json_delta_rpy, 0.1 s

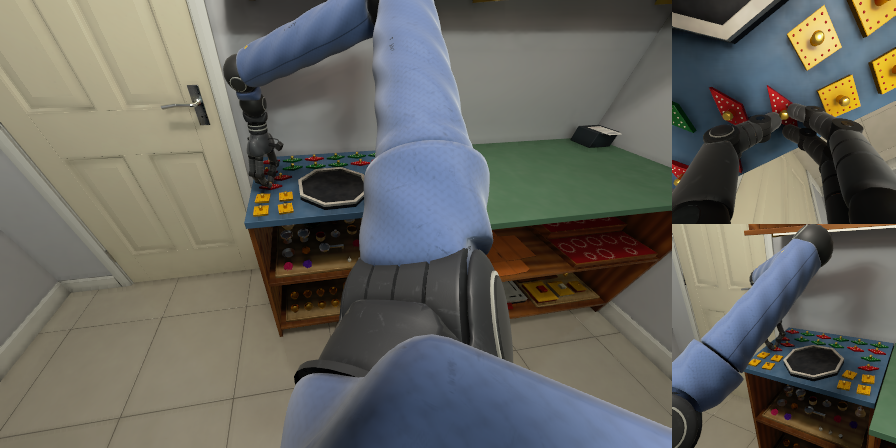R 680 -703 812, 0 1 -100, -1 100 1, 4, tips 0 -15 177, 15 14 178, -15 9 176. Base. Head -64 39. Camera 92 -84 1270, 34 -69 -63, -90 -44 0

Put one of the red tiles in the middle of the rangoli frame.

{"arm": {"position": {"x": -3.5, "y": -1.0, "z": 11.6}, "rotation": {"roll": -0.1, "pitch": 0.0, "yaw": -1.8}, "grip": 0.00, "index": {"index_x": 0.0, "index_y": -1.0, "index_z": -0.3}}}
